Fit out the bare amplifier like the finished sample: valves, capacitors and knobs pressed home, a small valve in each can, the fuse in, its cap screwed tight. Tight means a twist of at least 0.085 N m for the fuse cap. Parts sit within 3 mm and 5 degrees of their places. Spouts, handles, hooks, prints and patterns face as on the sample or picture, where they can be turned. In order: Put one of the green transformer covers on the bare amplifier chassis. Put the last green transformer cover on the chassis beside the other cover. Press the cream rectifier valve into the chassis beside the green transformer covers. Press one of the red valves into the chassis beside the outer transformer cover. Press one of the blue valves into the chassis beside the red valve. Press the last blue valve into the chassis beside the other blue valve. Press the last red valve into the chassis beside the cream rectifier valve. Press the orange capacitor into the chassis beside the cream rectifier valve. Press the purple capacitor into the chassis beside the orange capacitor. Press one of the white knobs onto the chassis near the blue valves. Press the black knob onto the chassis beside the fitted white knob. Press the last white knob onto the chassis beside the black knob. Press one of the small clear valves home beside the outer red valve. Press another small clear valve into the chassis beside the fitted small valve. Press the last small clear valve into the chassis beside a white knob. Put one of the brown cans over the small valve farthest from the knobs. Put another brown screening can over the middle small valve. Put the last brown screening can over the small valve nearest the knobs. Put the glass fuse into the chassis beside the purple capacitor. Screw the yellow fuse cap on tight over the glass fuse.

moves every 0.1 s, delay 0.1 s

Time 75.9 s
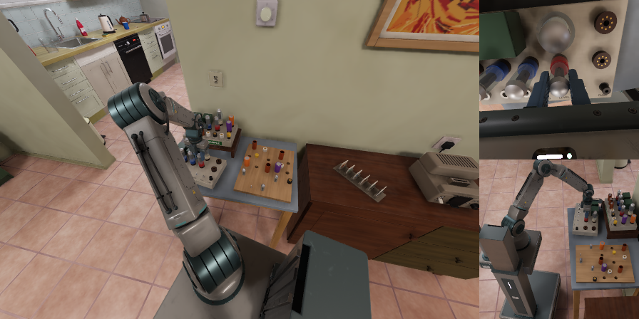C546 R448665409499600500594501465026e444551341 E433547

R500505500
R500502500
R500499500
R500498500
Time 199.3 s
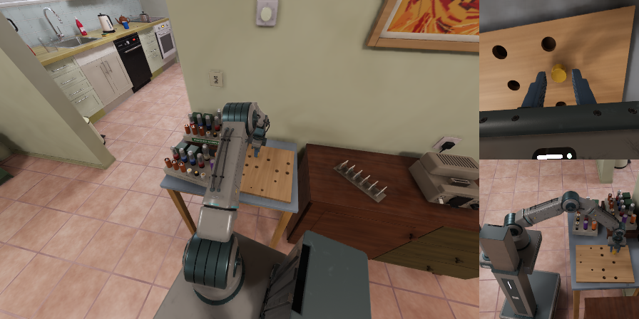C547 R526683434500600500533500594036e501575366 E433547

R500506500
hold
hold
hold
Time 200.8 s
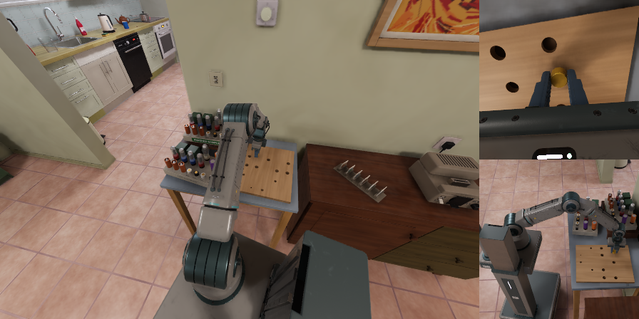C547 R526683434500600500531500595022e501574365 E433547

R475470481500484500500
R473477479500481500500
R472484478499480500500
R471487478499480500500
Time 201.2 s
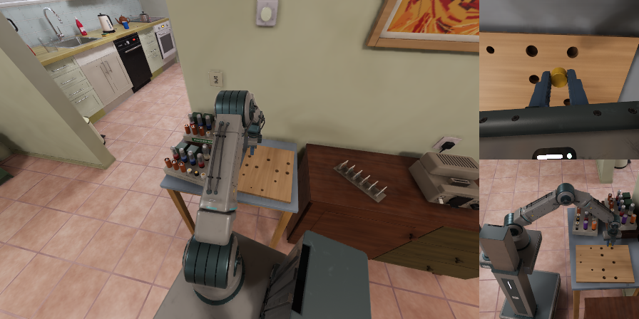C547 R517672427500600500510500599022e497561358 E433547

R470489478499481500500
R471491478500481500500
R472492478500481500500
R472492479500480500500
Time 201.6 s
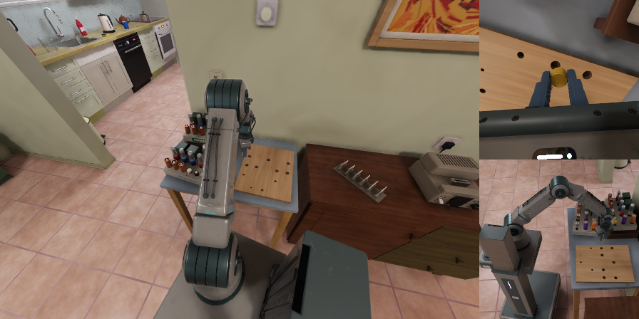C547 R505667418500600500482500598022e493551352 E433547

R471492479500480500500
R471492478500481500500
R472492478499481500500
R472492478499481501500
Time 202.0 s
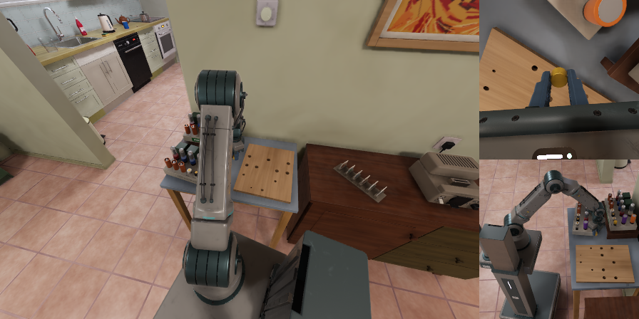C547 R493664409500600500456500590022e489544345 E433547

R472492478499481501500
R472492478500480500500
R471492479500480500500
R471494479500481500500
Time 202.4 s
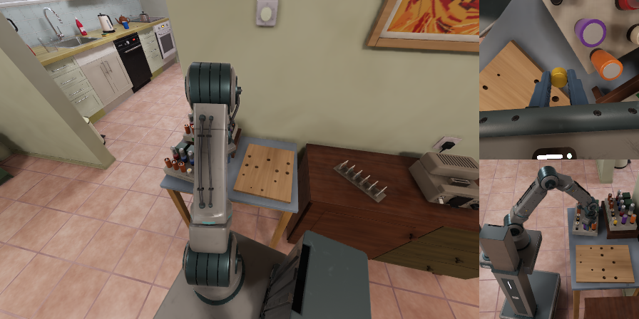C547 R482660400500600500433500574022e487538339 E433547

R472496478500481500500
R472498478500481500500
R474505480500482500500
R477511483499484500500
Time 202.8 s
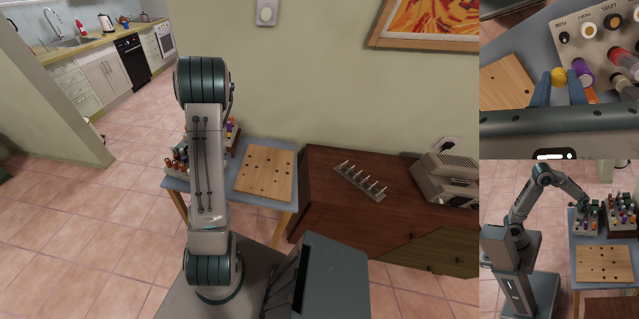C546 R470659391500600500415500553022e483534333 E433547

R485514489499490501500
R493513495500496501500
R499508498
R500503499
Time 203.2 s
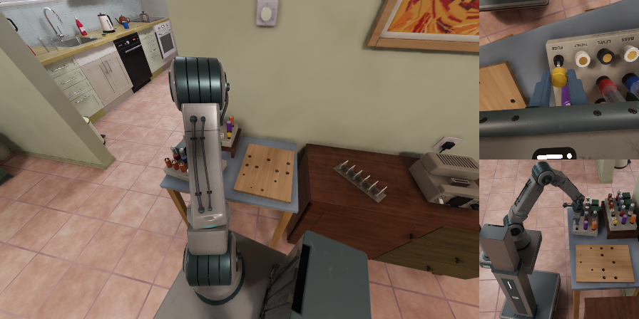C547 R463663386499600500408500539022e481535335 E433547

R500500500500500500500
hold
hold
R500504500500500499500
R500508501
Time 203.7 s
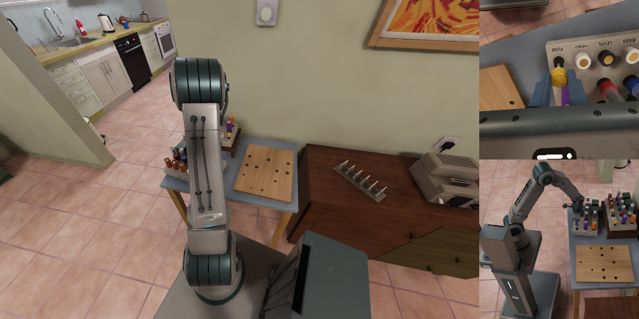C547 R463664386499600500408500539022e481535335 E433547

R500512501
R501513501
R501514499e494507508
R500513500
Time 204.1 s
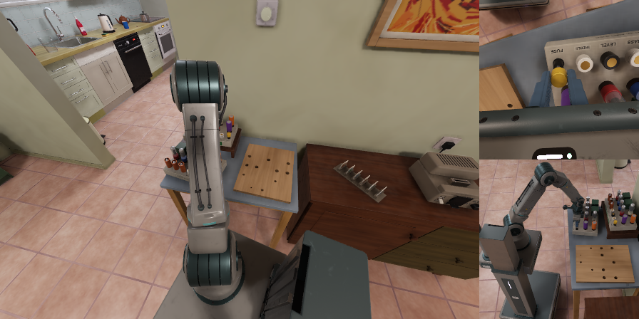C547 R463669386500600499408500539022e480538338 E433547

R499509500
R501506500500502500500
R500503500500513500500
R500502500500527499500
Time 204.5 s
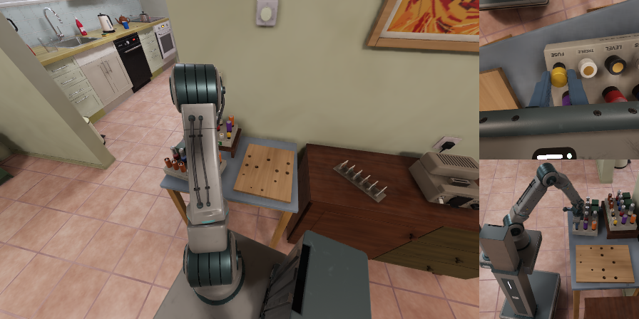C546 R463672386500600500408500539022e479540340 E433547

R500502500501542500500
R500502500501553500500
R500502500500558499500
R500502500500560499500
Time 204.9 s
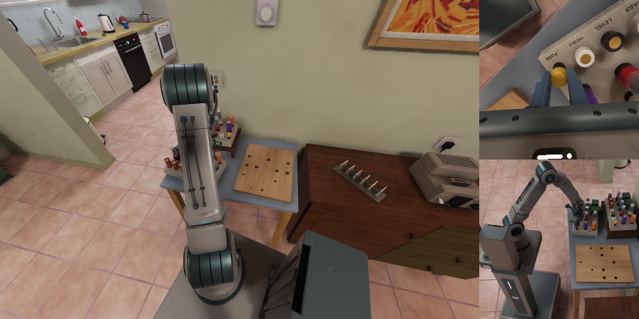C546 R464673386500600500441500581022e474539339 E433547

R500502500500560499500
R500502500500560499500
R500502500500559499500
R500502500500559499500e474505496
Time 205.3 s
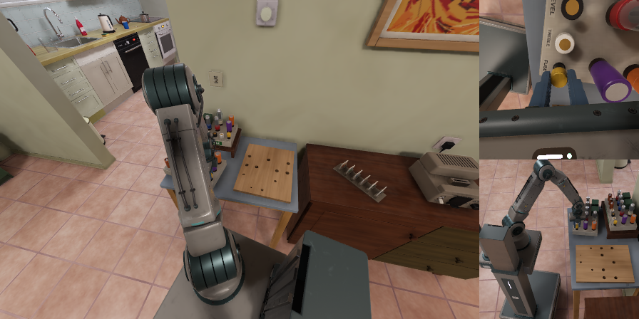C546 R464673386500600500520500598022e466540338 E433547

R500502500500560499500
R499502500500560499500
R499502500500560499500
R499502501500560499500
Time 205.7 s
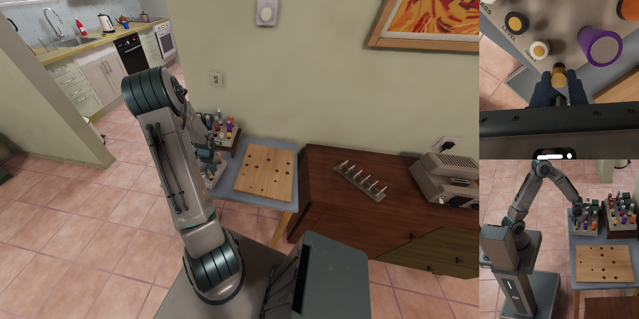C546 R464673386500600500586500551022e457541336 E433547

R499502501500559499500
R500502501500559499500
R500502501500560499500e472512496
R500502501500560499500
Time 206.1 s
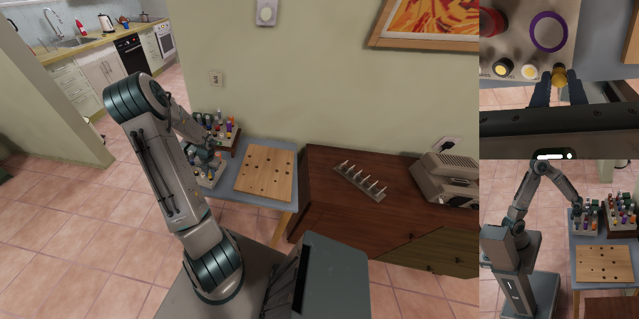C546 R463673386500600500595500470022e448544335 E433547

R499502501500560499500
R500502501500559499500
R500502501500559500500
R500502501500560500500
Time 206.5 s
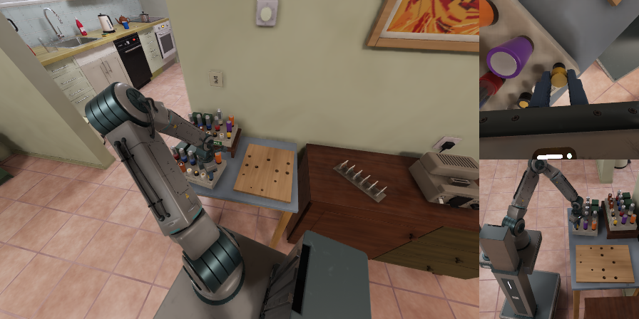C546 R463673386500600500542500409022e438549333 E433547

R500502501500560500500e474519496
R500502501500560500500
R500502501500560500500
R500502501500559500500
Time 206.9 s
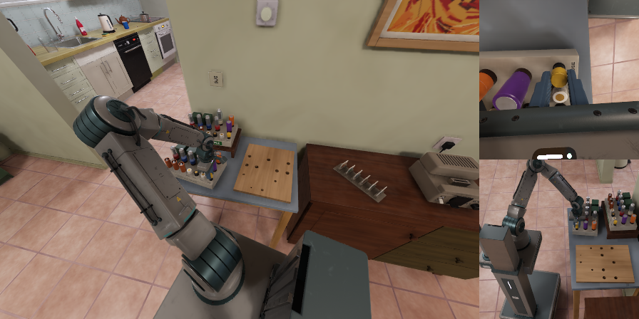C546 R464673386500600500460500408022e428555331 E433547

R500502501500559500500
R500502501500560500500
R500502501500560500500e481521497
R500502501500557500500
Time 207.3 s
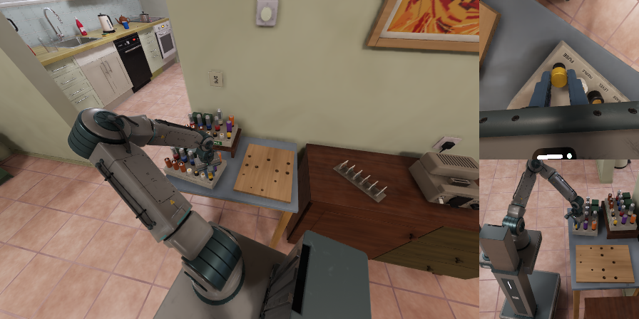C546 R464673386500600500405500468022e421562330 E433547

R500502501500547500500
R500502501500535500500
R500502501500519500500
hold
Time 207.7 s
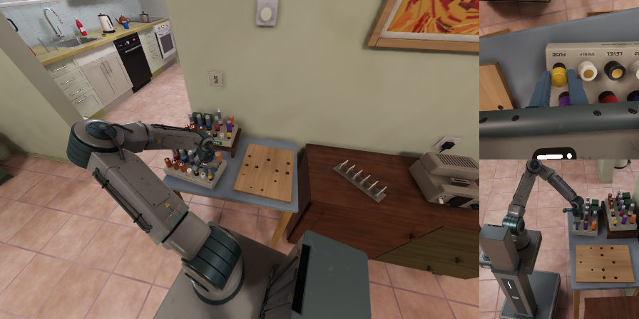C546 R464673386500600500406500533022e416567329 E433547

R500502501500502500500
hold
hold
R500502501500500500510
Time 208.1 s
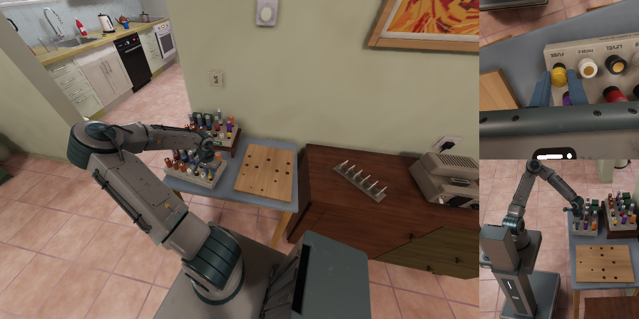C546 R464673386500600500408500540022e416568329 E433547

hold
hold
hold
R500499500500497500500
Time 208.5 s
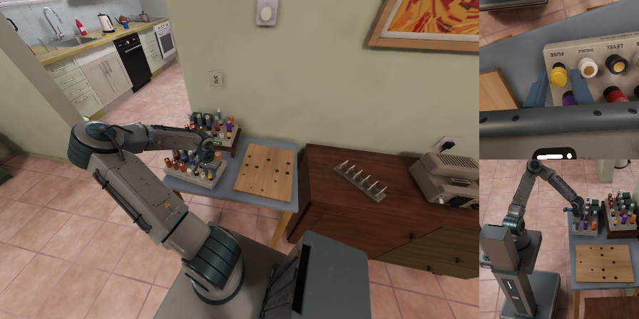C547 R464673386500600500408501540032e416568328 E433547

R500499500500486500500
R500500500500473500500
R500500499500458500500e508490501
R500499500500448500500
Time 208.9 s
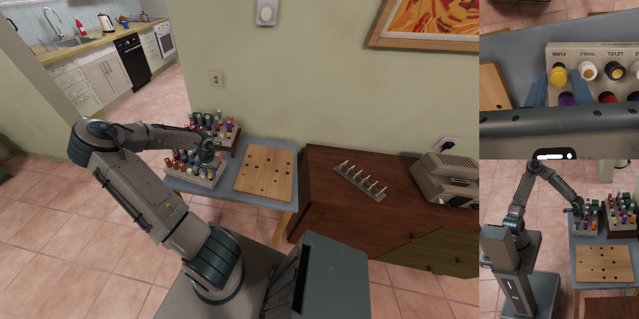C547 R464673386500600500402501522032e417566329 E433547

R499499500500442500500
R500499500500441500500
R500500500500441500500e516484504
R500500500500441500500
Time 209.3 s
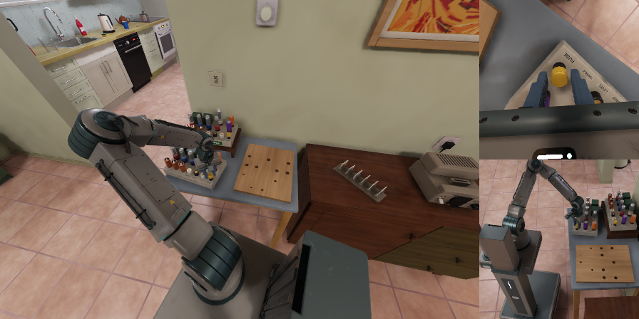C547 R464673386501600500415500447032e423560330 E433547

R500499500500441500500
R500499499499441500500
R500499500499441500500
R500500500500441500500
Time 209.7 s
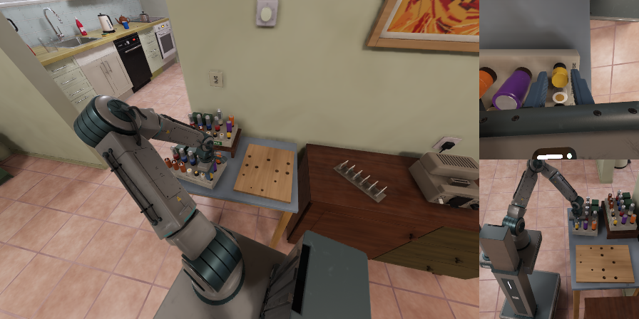C547 R464673386500600500483500401032e431553331 E433547

R500499500500442500500e520487503
R500499499500442500500
R500500500500441500500
R501500500499441500500
